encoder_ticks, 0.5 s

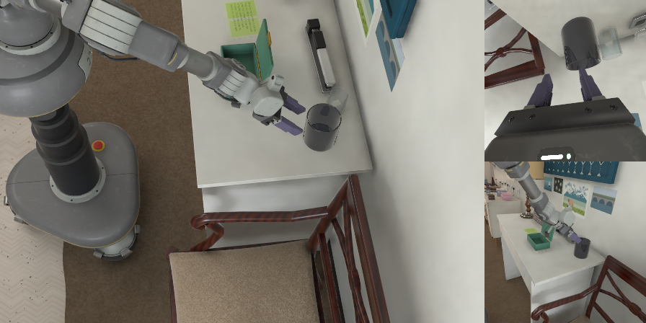R joints 49 70 36 91 17 -25 -54, 692 -261 143, 74 -20 -64, 26 97 0, 52. Torso joints 265. Camera 446 -1078 1487, 6 47 -88, 99 -11 1
2606,2846,2460,3079,2246,1764,1437,52,265

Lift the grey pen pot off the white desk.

2572,2877,2442,3008,2260,1792,1432,52,265
